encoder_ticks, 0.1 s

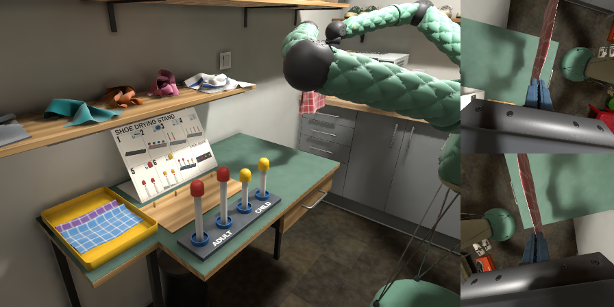R joints 126 33 -112 110 -58 68 -24, 686 -16 389, 0 22 -97, 100 2 0, 3. L joints 113 49 -96 114 -67 83 -25, 684 153 391, 0 -22 -97, -100 -2 0, 3. Torso joints 658. Base. Camera 93 1276 645, 61 -67 -42, -74 -67 0
3477,2427,771,3300,1390,2818,1776,3,3328,2611,957,3341,1284,2987,1762,3,658,0,0,2048

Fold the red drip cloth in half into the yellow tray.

3477,2427,770,3299,1391,2818,1775,5,3328,2611,957,3341,1284,2988,1762,6,657,0,0,2048
